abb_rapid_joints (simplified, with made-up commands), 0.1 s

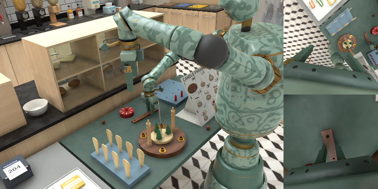R joints 72 37 -100 77 -125 75 -21, 499 -243 17, 0 0 -100, -71 70 0, 27. L joints 135 38 -113 78 162 -123 79, 508 266 479, 0 0 -100, 0 -100 0, 110. Torso joints 369. Base. Camera 374 1056 853, 12 -87 -48, -99 -9 -7
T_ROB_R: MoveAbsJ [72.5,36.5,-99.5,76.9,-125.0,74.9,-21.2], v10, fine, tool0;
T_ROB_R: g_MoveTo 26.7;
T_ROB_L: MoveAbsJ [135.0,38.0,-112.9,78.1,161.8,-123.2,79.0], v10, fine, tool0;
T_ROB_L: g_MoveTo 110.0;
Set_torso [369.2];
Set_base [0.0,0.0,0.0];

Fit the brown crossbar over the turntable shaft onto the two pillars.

T_ROB_R: MoveAbsJ [75.2,38.0,-99.7,80.8,-125.2,77.7,-20.3], v200, fine, tool0;
T_ROB_R: g_MoveTo 16.8;
Set_base [0.1,0.1,0.0];
